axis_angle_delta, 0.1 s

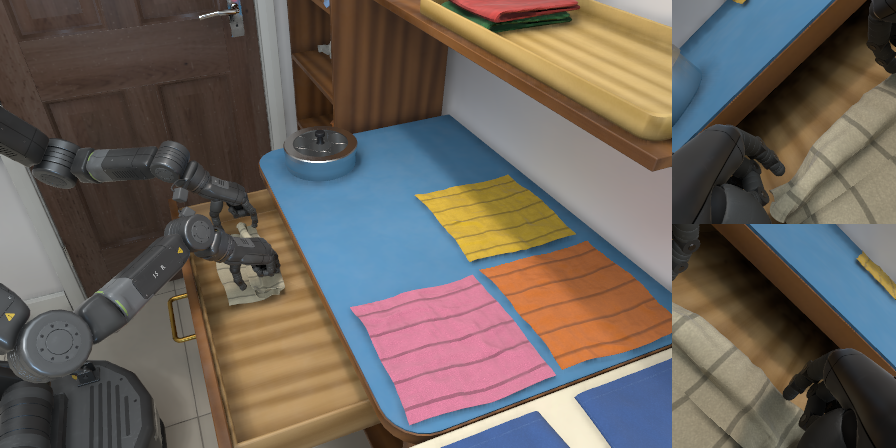R 584 -82 681, 11 2 -99, 98 18 11, 44, tips 15 6 124, 15 87 125, 6 43 75, -10 40 66, -21 39 60. L 572 93 698, 7 -1 -100, -98 16 -7, 43, tips 15 -7 125, 15 -87 125, 7 -43 74, -10 -41 66, -21 -39 59. Base. Camera 476 -942 1470, 25 75 -61, 94 -34 -3

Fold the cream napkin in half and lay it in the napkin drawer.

right position: 1.0 0.6 -0.1; rotation: 0.29 -0.81 0.50 2.3; gripper: 4.3; thumb: 0.0 0.0 0.0; index: 0.0 0.0 0.0; middle: 0.0 0.0 -0.1; ring: 0.0 0.0 0.0; little: 0.0 0.0 0.0
left position: 0.6 -0.3 0.7; rotation: -0.04 -0.85 -0.52 2.3; gripper: 4.4; thumb: 0.0 0.0 0.0; index: 0.0 0.0 0.0; middle: 0.0 0.0 0.0; ring: 0.0 0.0 -0.1; little: 0.0 0.0 0.0
base: 0.0 0.0 0.0
